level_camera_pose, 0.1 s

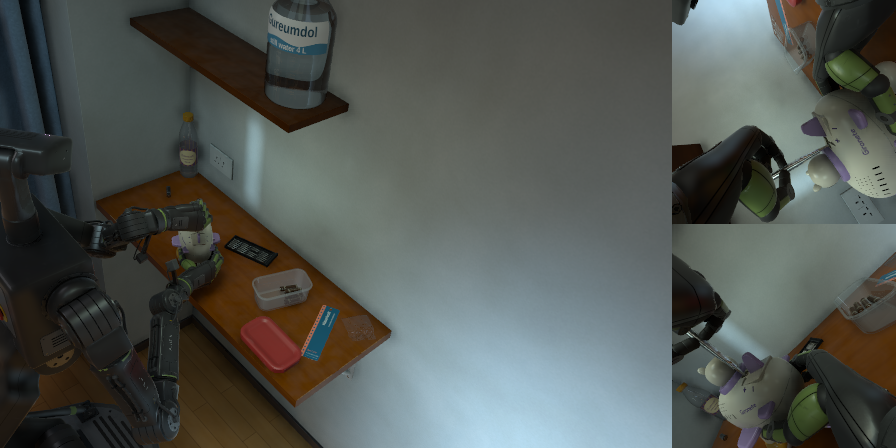R -226 1191 1292, -30 11 95, 96 3 29, 73, tips 16 3 125, 21 92 126, 4 90 125, -12 85 121, -28 104 102. L -224 1052 1311, 15 19 97, -98 -7 16, 0, tips 18 -37 106, 19 -53 108, 7 -45 62, -10 -43 56, -22 -42 50. Base. Camera 1271, 9 62 78, 99 -14 0
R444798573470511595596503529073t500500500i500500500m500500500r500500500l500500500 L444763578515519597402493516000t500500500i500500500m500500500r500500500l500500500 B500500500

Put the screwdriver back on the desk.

R443798573470511595596503529058t502554487i499463495m501480496l500501499 L444762578519518596402493520000t505471479i508529468l501500500
